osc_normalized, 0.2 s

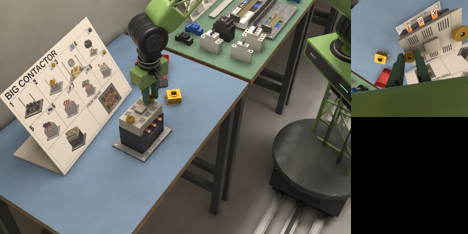R 900 97 129, 0 0 -100, 90 43 0, 24. Base. Camera 1154 1017 1024, -24 -66 -71, -94 34 1

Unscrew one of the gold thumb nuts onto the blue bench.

[0.000, 0.000, 0.000, 0.000, 0.000, 0.488, 0.70, 0.000, 0.000, 0.000]
